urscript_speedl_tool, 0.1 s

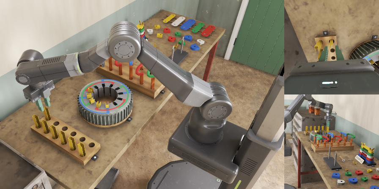R -374 780 762, 0 100 0, 54 0 84, 24. Base. Camera 891, 3 67 74, 100 -5 0

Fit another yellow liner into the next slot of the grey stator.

speedl(in_tool([-0.003, 0.001, 0.055, 0.00, 0.00, 0.00]), a=5)
rq_move(213)
set_base([0.000, 0.000, 0.00])
